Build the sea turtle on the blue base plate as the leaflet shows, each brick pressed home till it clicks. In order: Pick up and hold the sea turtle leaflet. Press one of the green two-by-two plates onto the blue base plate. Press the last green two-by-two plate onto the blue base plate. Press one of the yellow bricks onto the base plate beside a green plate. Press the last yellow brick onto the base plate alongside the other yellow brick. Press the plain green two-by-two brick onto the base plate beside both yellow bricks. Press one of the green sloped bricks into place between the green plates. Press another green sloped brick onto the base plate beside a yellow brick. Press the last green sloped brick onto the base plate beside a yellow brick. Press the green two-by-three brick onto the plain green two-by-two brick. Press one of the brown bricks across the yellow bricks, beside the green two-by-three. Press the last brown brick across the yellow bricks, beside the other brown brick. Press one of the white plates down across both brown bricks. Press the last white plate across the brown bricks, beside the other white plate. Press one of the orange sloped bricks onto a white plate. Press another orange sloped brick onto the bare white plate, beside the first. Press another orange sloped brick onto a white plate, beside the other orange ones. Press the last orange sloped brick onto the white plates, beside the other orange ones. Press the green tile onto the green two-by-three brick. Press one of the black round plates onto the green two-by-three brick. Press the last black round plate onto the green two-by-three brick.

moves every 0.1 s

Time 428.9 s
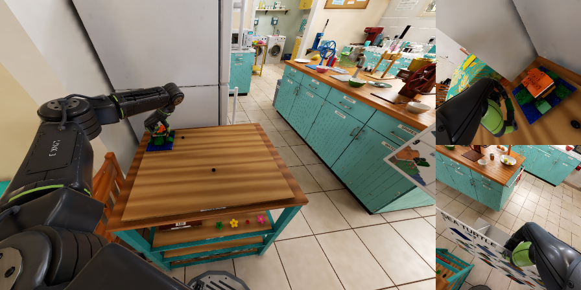C541 R658518283465591522593532517000t515540624i518553625m504553625r487552621l473551609e618517223 L430603386500600497600500498016t517475607i518433608m507455562r490458556l478458551e411546325 E524541

L479497506500488501500
L483500504500493501500
L489505502
L494506500
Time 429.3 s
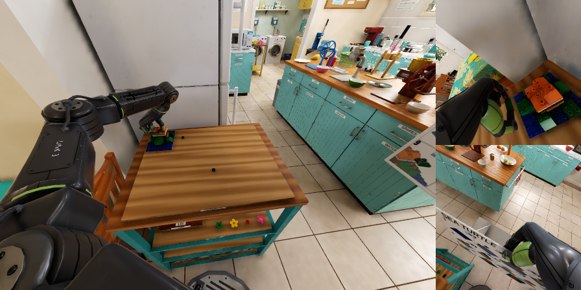C541 R658518283465591522593532517000t515540624i518553625m504553625r487552621l473551609e618517223 L423604389499600497599501510016t517475607i518433608m507455562r490458556l478458551e412547325 E524541

hold
hold
hold
hold
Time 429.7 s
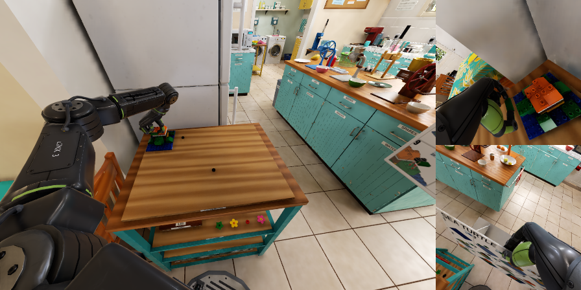C541 R658518283465591522593532517000t515540624i518553625m504553625r487552621l473551609e618517223 L423605389499600497599501510016t517475607i518433608m507455562r490458556l478458551e411547325 E524541

hold
L500499499
Rr500499500
hold
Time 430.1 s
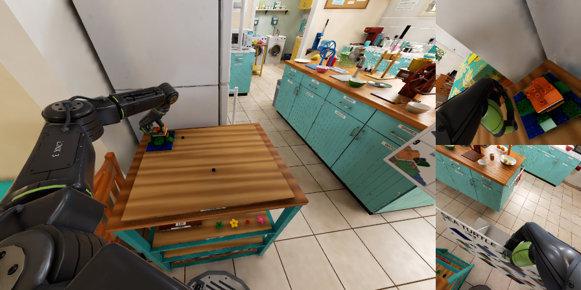C541 R658518283465591522593532517000t515540624i518553625m504553625r487552621l473551609e618517223 L423605389499600497599501510016t517475607i518433608m507455562r490458556l478458551e412547325 E524541

hold
L500502500503498498500
L500506502505497497500
L499510501504498498500
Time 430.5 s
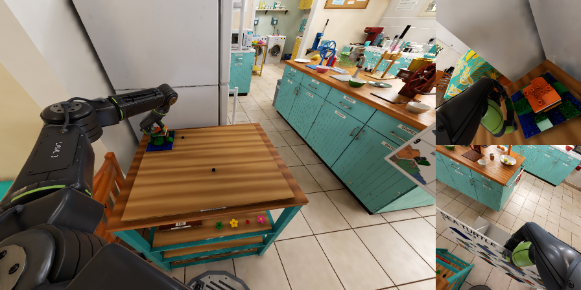C541 R658518283465591522593532517000t515540624i518553625m504554625r487552621l473551609e618517223 L423607389502600502599498513016t517475607i518433608m507455562r490458556l478458551e411548325 E524541

L499513500
L499514499
L500514499
L500510499
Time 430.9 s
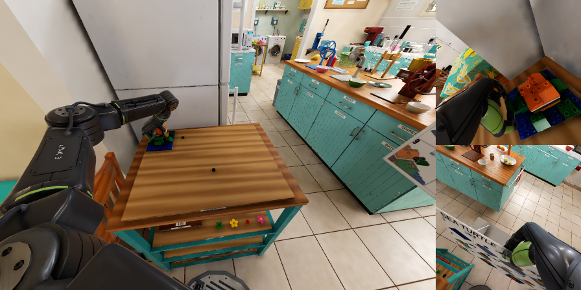C541 R658518283465591522593532517000t515540624i518553625m504554625r487552621l473551609e618517223 L423612389502600502599498513016t517475607i518433608m507455562r490458556l478458551e411551325 E524541

L500506499
L499503499
hold
L499500499
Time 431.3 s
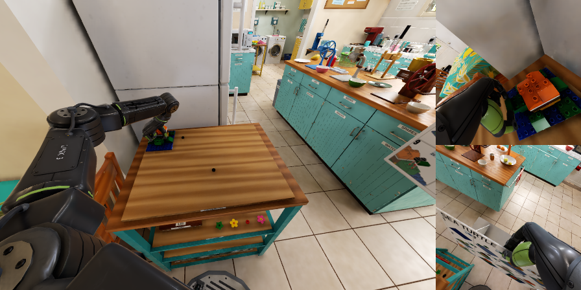C541 R658518283465591522593532517000t515540624i518553625m504554625r487552621l473551609e618517223 L423614389502600502599498513016t517475607i518433608m507455562r490458556l478458551e411552325 E524541

L499501499
hold
hold
Ri501486494m500497499 L499498500
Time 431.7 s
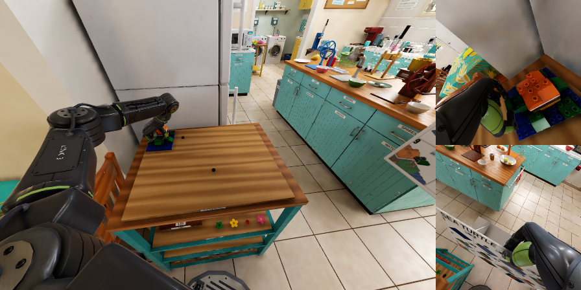C541 R658518283465591522593532517000t515540624i518553625m504554625r487552621l473551609e618517223 L423615390502600502599498513016t517475607i518433608m507455562r490458556l478458551e411552325 E524541

L499497500
L499497499
L498499498501500499500
L498500498
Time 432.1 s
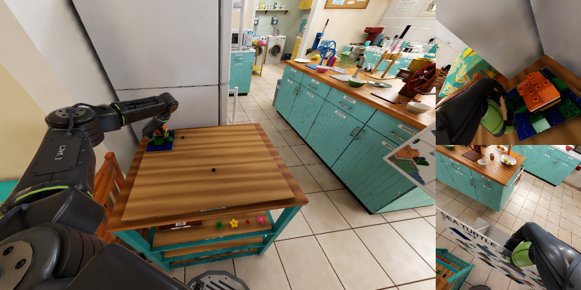C541 R658518283465591522593532517000t515540624i519553625m504553626r487552621l473551609e618517223 L423614389503600503599497513016t517475607i518433608m507455562r490458556l478458551e410552325 E524541

L499501499
L500502499
L500502499
hold
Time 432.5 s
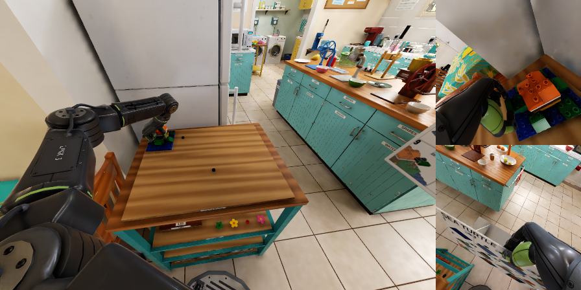C541 R658518283465591522593532517000t515540624i519553625m504553626r487552621l473551609e618517223 L423615389503600503599497513016t517475607i518433608m507455562r490458556l478458551e410552325 E524541

hold
L499502499t501493497i501509496m500500501r500499501l500500501
L499503500t501488495i502513494
L499503500t501486494i502514493r500499500
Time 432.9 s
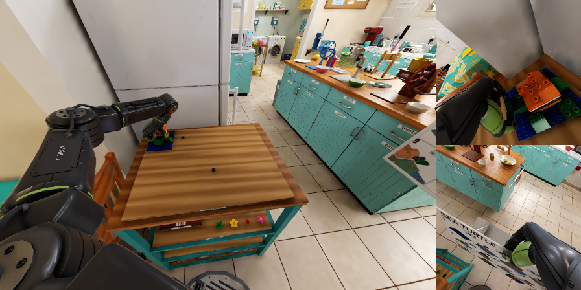C541 R658518283465591522593532517000t515540624i519553625m504553626r487552621l473551609e618517223 L423615390503600503599497513016t517475607i517433608m507455563r490457557l478458552e410552325 E524541

L499504500
Ll500500499
L499504500m500500499
hold
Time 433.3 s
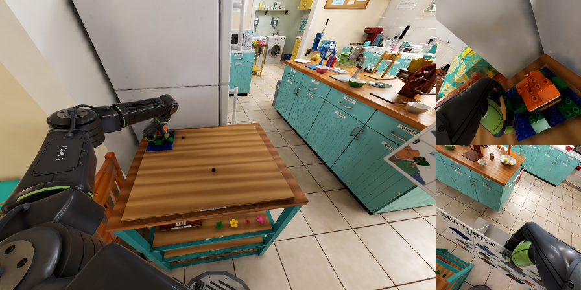C541 R658518283465591522593532517000t515540624i519553625m504553626r487552621l473551609e618517223 L423616390503600503599497513016t516475607i517433608m506455563r490457556l478458551e410552326 E524541

L499504501
hold
L499504500
hold
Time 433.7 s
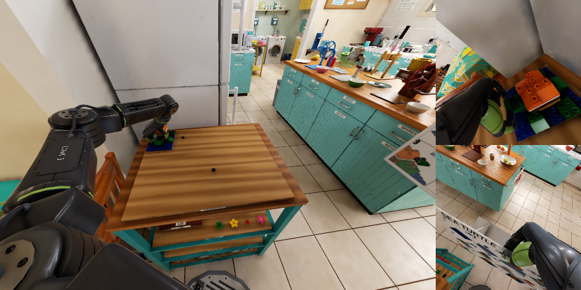C541 R658518283465591522593532517000t515540624i519553625m504553626r487552621l473551609e618517223 L423616390503600503599497513016t516475606i517432607m507455562r490457556l478458551e410553326 E524541

hold
L499501500t501493498i501508498
L499498500t500500501i500501500
L499493499t500502500i500498500
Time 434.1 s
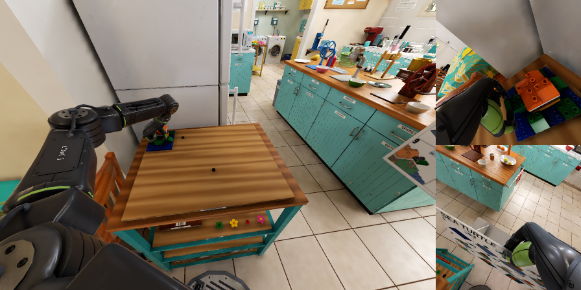C541 R659518283465591522593532517000t515540624i519553625m504553626r487552621l473551609e618517223 L423616390503600503599497513016t516475607i517433608m507455562r490457556l478458551e411552325 E524541

L499488499t500504500i500496500
L499480499m500500501r500500501l500500501
L499476499t500502500m500501505r500502503l501502504
L499483498m500501506r500501503l500501503
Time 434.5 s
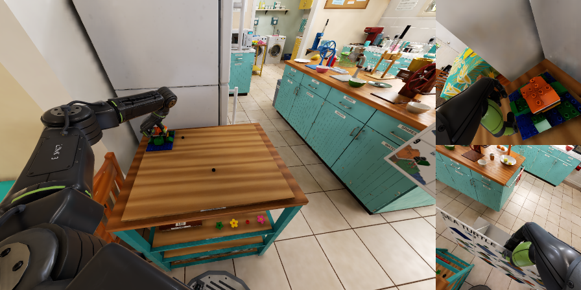C541 R658518283465591522593532517000t515540624i519553625m504553626r487552621l473551609e618517223 L423609390503600503599497513021t516478607i517429608m507456564r490458558l478459552e410550325 E524541

Lm500500506r500502506l500501504
Lm500500506r500501504l500500503
Lm500500505r500500503l501500503
Lr500500502
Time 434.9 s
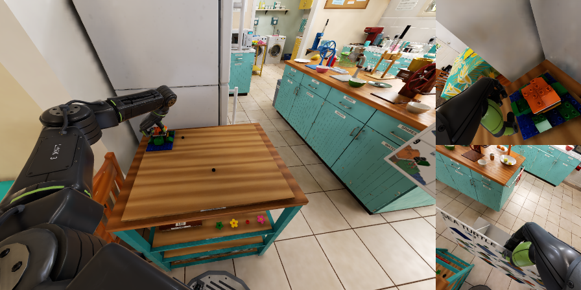C541 R658518283465591522593532517000t515540624i519553625m504553626r487552621l473551609e618517223 L423608390503600503599497513021t516478607i517429608m507456572r490459563l478460557e410550325 E524541

L500499499m500500502r500500502l500500502
L502497502500502500500t501495500i500505500r500501503l501501502
L506494509500504501500
Rt504520492m500496498 L513491518500508501500i501505500
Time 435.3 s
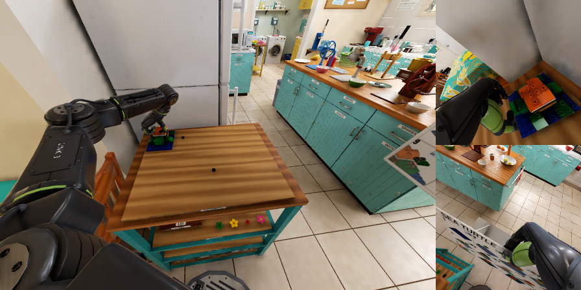C541 R658518283465591522593531517000t515540624i519553625m504553626r487552621l473551609e619517223 L425606393502600503600498509014t517474607i517433608m507456574r490460566l479461559e412549326 E524541

L521488527500513501500t500498500i500504500
L529491530499517501500t500498500e535494514
L535498526499518501500t500498500i500501500
L537506520500517501500t500501499i500501499
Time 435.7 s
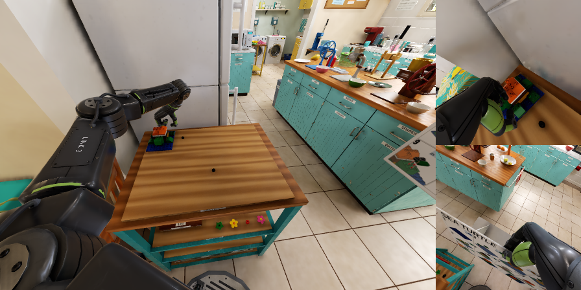C541 R658518283465591522593532517000t514540624i519553625m504553625r487552621l473551609e618518222 L438605404501600500599499484010t517472607i518436608m507456574r490460566l479461559e425548331 E524541

L536514514500517502500t500498498i501504498m500500499r500500498l500500499
L529520510500514501500t500499499i500501499m499500500r500500499l500501500
L517526505t500496499i500503499m500500499r500500498l500500499
L507525502t500499501i499498501m500500501r500500501l500500501
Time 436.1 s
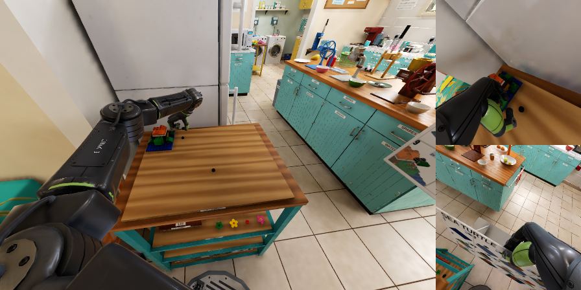C541 R658518282465591522593532517000t514540624i519553625m504553625r487552621l473551609e618518222 L448613408500600500595500469008t517470605i518438607m506456574r490460565l479461559e434553334 E524541

L502519500
L500510499
L499503499
L499500499
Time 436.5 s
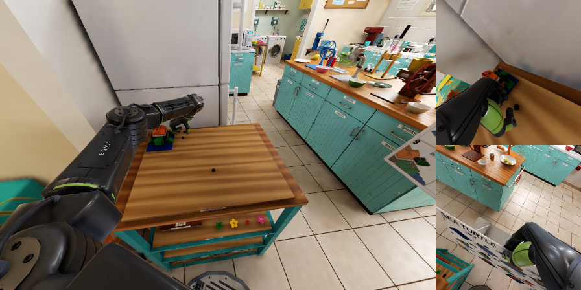C541 R658518282465591522593532517000t514540624i519553625m504553625r487552621l473551609e618518222 L449618408500600500595500469008t517470606i518436608m506456575r490460566l479461560e436556334 E524541

hold
hold
L498508500
L498516501
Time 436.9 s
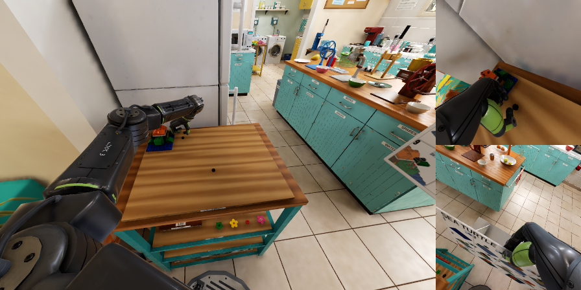C541 R658518282465591522593532517000t514540624i519553625m504553625r487552621l473551609e618518222 L449621409500600500595500469008t517470606i518436608m506456575r490460566l479461560e436557334 E524541

L499518501
L499516500
L499511499
L498505498
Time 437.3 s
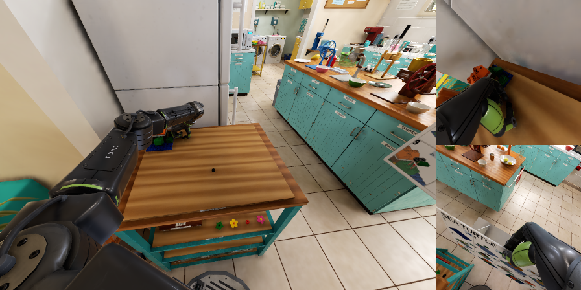C541 R658518283465591522593532517000t514540624i519553625m504553625r487552621l473551609e618518222 L449627409500600500595500469008t517470606i518436608m506456575r490460566l479461560e438561334 E524541

L499501499
hold
hold
L499499499
